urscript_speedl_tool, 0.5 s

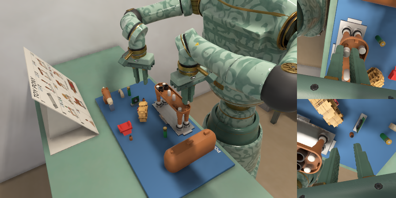R -70 512 729, 1 100 0, -92 1 39, 25. L 96 502 581, 0 100 0, -88 1 -47, 12. Base. Camera 657, -5 64 76, 100 8 0

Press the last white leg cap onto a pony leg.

speedl(in_tool([0.020, 0.051, 0.052, 0.01, -0.01, 0.70]), a=5) # right
rq_move(197) # right
speedl(in_tool([-0.001, 0.000, 0.000, 0.00, 0.00, 0.00]), a=5) # left
rq_move(255) # left
set_base([0.000, 0.000, 0.000])
